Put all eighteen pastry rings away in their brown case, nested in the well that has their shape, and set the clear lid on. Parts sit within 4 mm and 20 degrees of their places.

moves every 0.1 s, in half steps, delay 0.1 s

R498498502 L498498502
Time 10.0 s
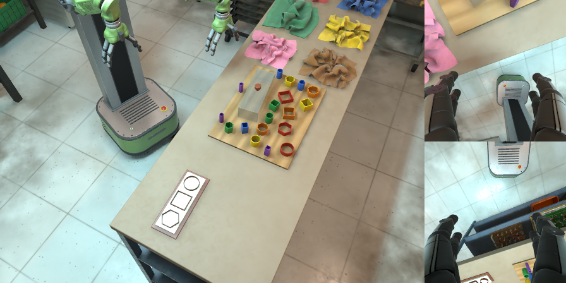C555 R408751542500600500577500564126t518426647i518574647m482574647r482426647e356716592 L512772581500600500423500436126t518574647i518426647m482426647r482574647e457725632

B502499499
R498500502 B506497497
B513494494
B520491491
B526488488
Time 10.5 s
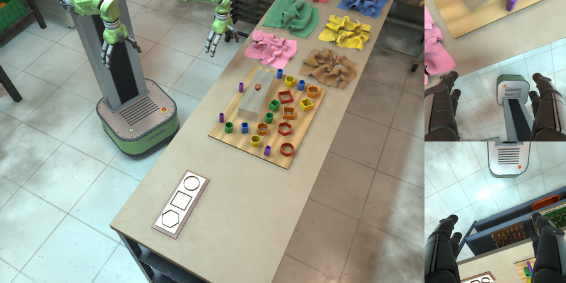C555 R408750537500600500578500563126t518426647i518574647m482574647r482426647e356716587 L513771575500600500422500437126t518574647i518426647m482426647r482574647e458725626

B532485486
B538482483
B543480481
B547478479
B550476477
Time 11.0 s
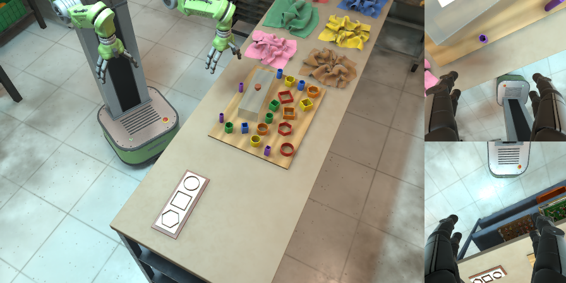C555 R406751513500600500582500558126t518426647i518574647m482574647r482426647e358716566 L513772544500600500418500442126t518574647i518426647m482426647r482574647e461725599

B553474476
B555473474
B557473474
B558472473
B558472474
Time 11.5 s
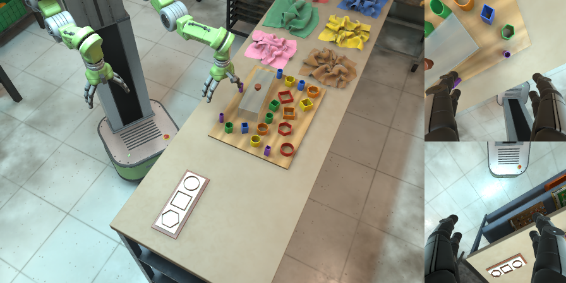C555 R400751479500600500587500550126t518426647i518574647m482574647r482426647e357716537 L510772500500600500413500450126t518574647i518426647m482426647r482574647e463725560

B556473474
B555474475
B553474476
B550476478
B546478479
